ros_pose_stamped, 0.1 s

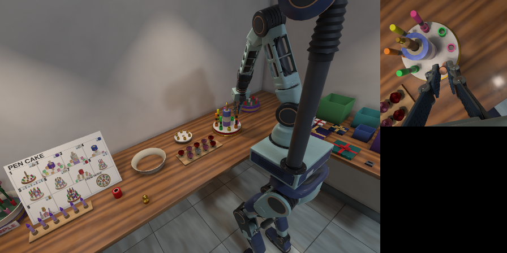R 450 -126 165, 29 -13 -95, -42 -91 0, 15. Base. Camera -317 709 773, 73 -44 -53, -57 -82 -11
pose: {position: {x: 0.4497, y: -0.1258, z: 0.1650}, orientation: {x: 0.965, y: -0.210, z: 0.156, w: 0.035}}
gripper: {position: 0.0152}
base: {forward: 0.0000, left: 0.0000, turn_left: 0.000}

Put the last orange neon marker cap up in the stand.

pose: {position: {x: 0.4506, y: -0.1261, z: 0.1630}, orientation: {x: 0.964, y: -0.211, z: 0.155, w: 0.036}}
gripper: {position: 0.0063}
base: {forward: 0.0000, left: 0.0002, turn_left: 0.000}
